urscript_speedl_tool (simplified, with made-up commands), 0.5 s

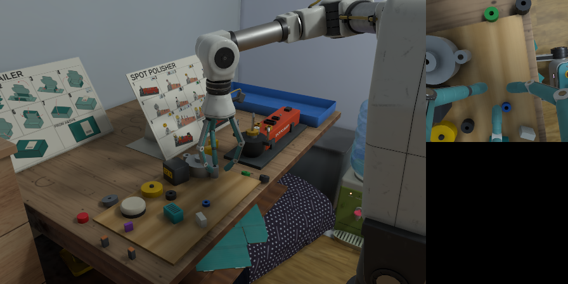R 15 458 802, 0 100 0, 25 0 -97, 33, tips 0 -23 200, 20 11 199, -20 11 200. Base. Camera 1297, 0 44 90, 100 0 0

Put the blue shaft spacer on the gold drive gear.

speedl(in_tool([-0.061, 0.072, 0.078, 0.00, 0.00, 0.00]), a=5)
rq_move(207)
set_thumb([0.000, 0.000, 0.000])
set_index([0.000, 0.000, 0.000])
set_middle([0.000, 0.000, 0.000])
set_base([0.000, 0.000, 0.000])
